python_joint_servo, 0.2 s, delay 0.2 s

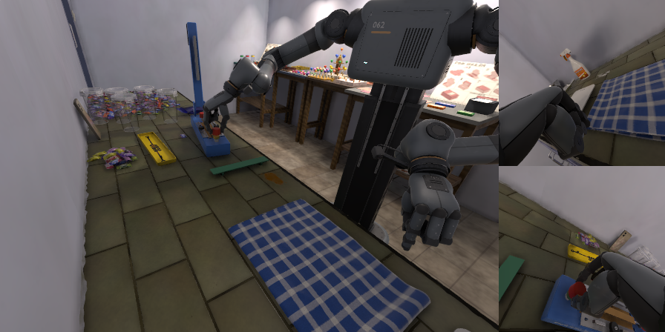R joints 11 63 -29 112 23 -75 78, 554 -384 97, 0 0 -100, 81 -59 0, 11, tips 18 27 124, 25 64 125, 6 45 63, -14 42 56. L joints 15 43 -43 104 -16 -70 84, 599 254 70, 30 15 -94, -85 -40 -34, 0, tips 24 -44 81, 24 -47 124, 6 -44 75, -13 -41 67. Torso joints 662. Base. Camera 1030 231 395, -64 -59 -50, -70 72 4
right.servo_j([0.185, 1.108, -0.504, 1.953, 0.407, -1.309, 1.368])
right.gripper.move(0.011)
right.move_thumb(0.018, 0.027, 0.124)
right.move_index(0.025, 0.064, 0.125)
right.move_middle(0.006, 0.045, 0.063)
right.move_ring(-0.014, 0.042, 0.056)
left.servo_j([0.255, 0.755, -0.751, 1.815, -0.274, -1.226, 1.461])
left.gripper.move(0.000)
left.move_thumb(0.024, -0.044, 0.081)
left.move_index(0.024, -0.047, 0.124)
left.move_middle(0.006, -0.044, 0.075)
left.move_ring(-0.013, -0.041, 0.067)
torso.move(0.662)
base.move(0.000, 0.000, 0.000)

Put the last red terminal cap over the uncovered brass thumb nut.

right.servo_j([0.180, 1.090, -0.525, 1.924, 0.375, -1.283, 1.373])
right.gripper.move(0.000)
right.move_thumb(0.025, 0.067, 0.105)
right.move_index(0.022, 0.026, 0.104)
right.move_ring(-0.013, 0.043, 0.056)
left.servo_j([0.257, 0.753, -0.752, 1.812, -0.273, -1.225, 1.460])
left.move_index(0.023, -0.047, 0.124)
